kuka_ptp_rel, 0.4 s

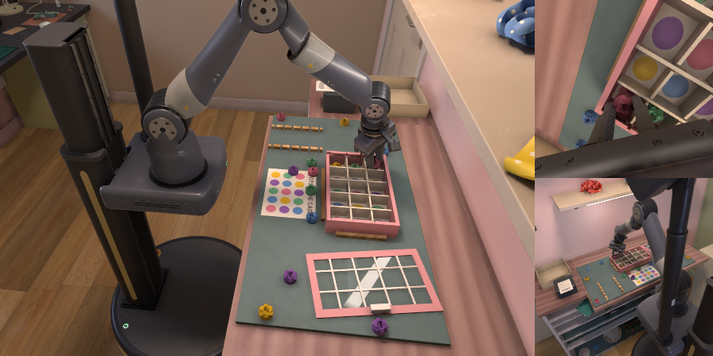R joints -3 46 78 15 45 39, 605 75 61, 20 20 -96, -68 -68 -28, 28. Torso joints 500. Base. Camera 391 -794 734, -8 75 -66, 99 10 0

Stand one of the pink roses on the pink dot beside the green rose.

PTP_REL {A1 -3.64, A2 5.63, A3 -9.95, A4 -12.50, A5 13.14, A6 11.87}
GRIP(26.5)
